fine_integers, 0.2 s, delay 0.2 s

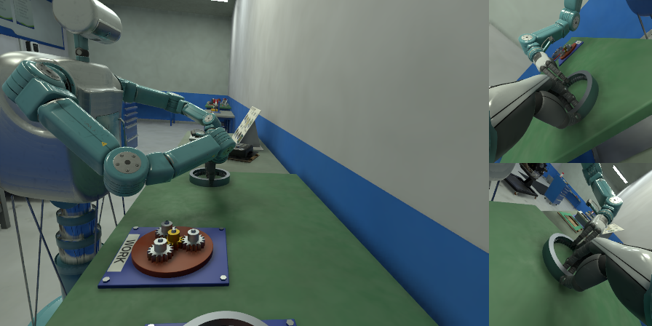R 490 -31 909, -1 21 -98, -7 97 21, 10, tips 15 33 125, 24 58 126, 7 58 126. L 479 114 910, 2 -20 -98, -7 98 -20, 11, tips 15 -33 125, 24 -59 125, 6 -58 126. Base. Camera 493 -936 1231, 12 96 -27, 99 -11 7
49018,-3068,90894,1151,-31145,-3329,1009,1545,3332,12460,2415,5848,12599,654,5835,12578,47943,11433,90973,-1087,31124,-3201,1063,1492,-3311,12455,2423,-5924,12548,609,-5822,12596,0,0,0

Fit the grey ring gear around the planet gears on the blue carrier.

49021,-3104,90853,1152,-31143,-3317,0,1834,5964,11406,2153,4403,12040,516,4519,11922,47943,11454,90940,-1089,31128,-3195,0,1797,-5840,11437,2099,-4366,12049,512,-4536,11940,-6,-8,0
